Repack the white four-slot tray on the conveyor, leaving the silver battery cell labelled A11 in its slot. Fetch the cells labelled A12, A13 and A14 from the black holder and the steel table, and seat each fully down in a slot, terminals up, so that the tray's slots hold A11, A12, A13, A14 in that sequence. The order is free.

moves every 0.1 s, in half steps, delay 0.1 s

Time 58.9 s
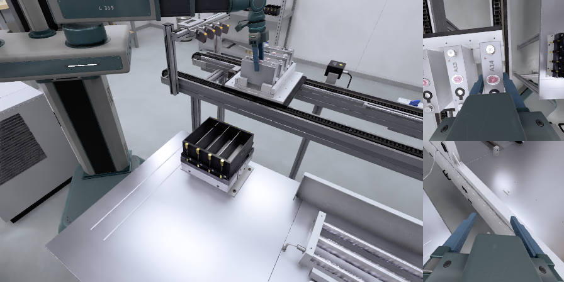C542 R340593296515571432402500478080e325548362 L550610487519598489448500415040e513548489

R497512499e501516502 L496506500e498516501
R498512501e501514502 L496504500e503514501
R498512501e501516502 L497504502e499516503
R498512501e501514502 L498502501e503514501
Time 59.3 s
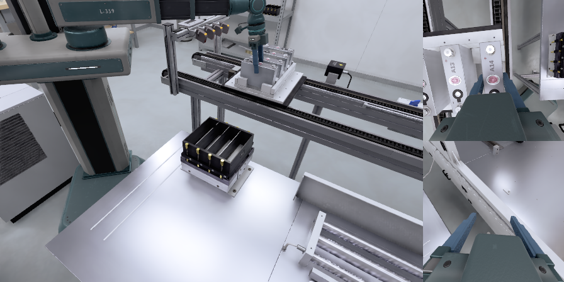C542 R340595296515571432402500478080e325551362 L550612487519598489448500415040e513551489

R496512500e501514502 L497502502e503514501
R496510500e499512503 L496502500e498512501
R496512500e499516503 L496504500e500516500
R496510500e501514502 L496502500e503514501
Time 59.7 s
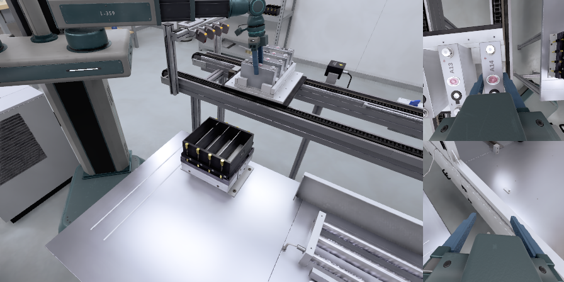C542 R340597296515571432402500478080e325552362 L550614487519597488448500415039e513552490

R500496500500500500500e500498500 L498488501e499498498
Re500498500 Le500498500
hold
hold
hold
R498500501 L498490501500500500500
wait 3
L498498501500500500520
hold
hold
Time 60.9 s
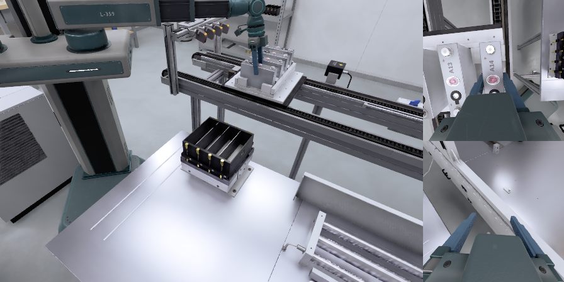C542 R340597296515571432402500478080e325552362 L550614487519597488448500415040e513552490

hold
hold
hold
hold
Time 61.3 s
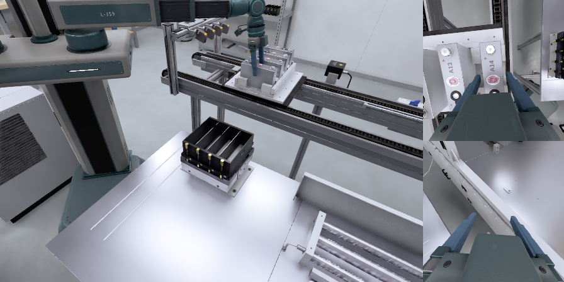C542 R340597296515571432402500478080e325552362 L550614487519598488448500415060e513552490

hold
L501488497493500488500
L502478496485500474500
L502470499482500469500
L502464499482500469500
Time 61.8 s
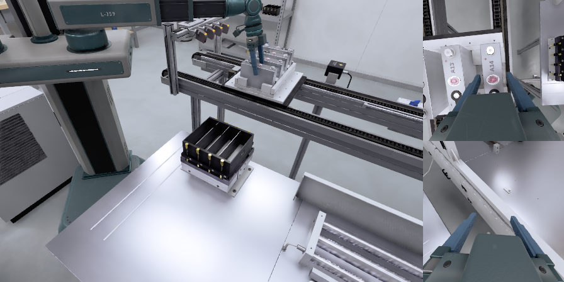C542 R340597296515571432402500478080e325552362 L550611486530594482448500415060e505552493

L503460498479500468500
L503456494480500470500
L503460477485500474500
L502468455489500481500
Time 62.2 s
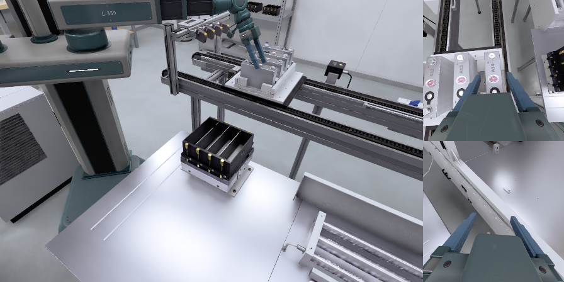C542 R340597296515571432402500478080e325552362 L551603485550581469448500415060e495552497

L503480425494500490500
L503490401
L503496392499500498500
L503494392499500498500
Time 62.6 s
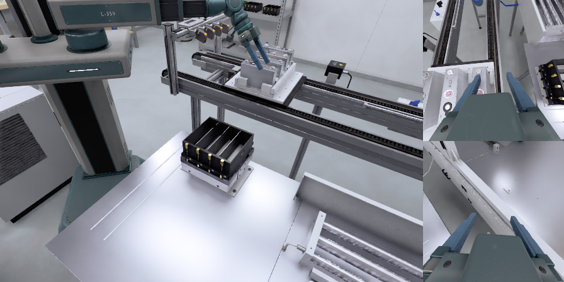C542 R340597296515571432402500478080e325552362 L552601468555577467448500415060e493552482

L504484394495500491500
L504472399491500484500
L504464410487500482500
L503464425487500482500
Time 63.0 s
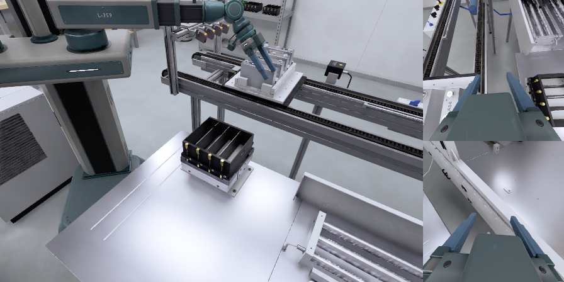C542 R340597296515571432402500478080e325552362 L554597445560571464448501415060e489552466

L502474443493502488500
L501484458496502493500
L501492478
hold
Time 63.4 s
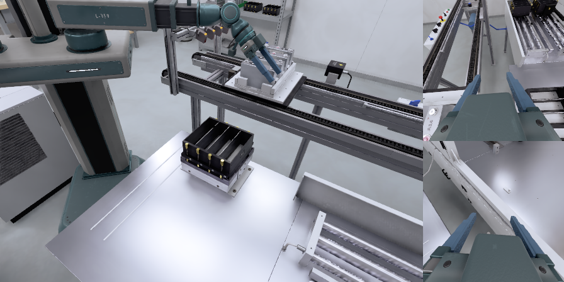C542 R340597296515571432402500478080e325552362 L554593434565564460448501415060e488552460

hold
hold
hold
hold
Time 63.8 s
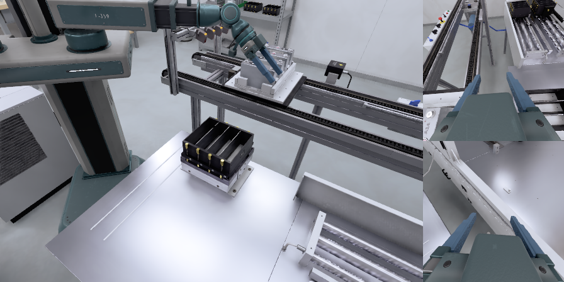C542 R340597296515571432402500478080e325552362 L554593434565564460447501415060e488552460

hold
hold
hold
hold
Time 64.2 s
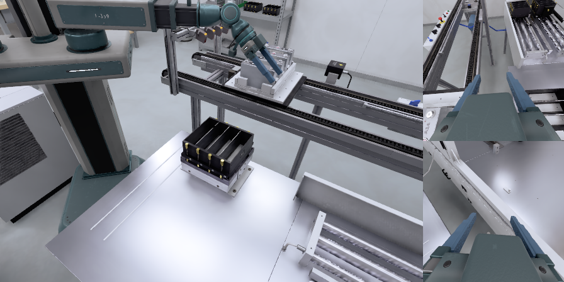C542 R340597296515571432402500478080e325552362 L554593434565564460447501415060e488552460

done
